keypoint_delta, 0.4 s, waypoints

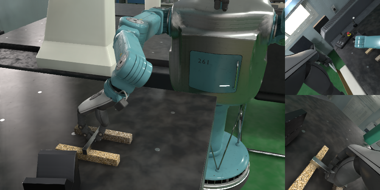R -127 458 641, -1 100 -4, -96 0 30, 7, tips 15 37 123, 20 58 125, 4 60 125. L 189 125 726, 0 100 0, 29 0 96, 96, tips 15 12 123, 21 -106 124, 4 -106 125. Camera 497, 0 46 89, 100 0 0

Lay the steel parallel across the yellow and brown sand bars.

R500501500504501499495501501t500499500i500502500m500501500 L500500500
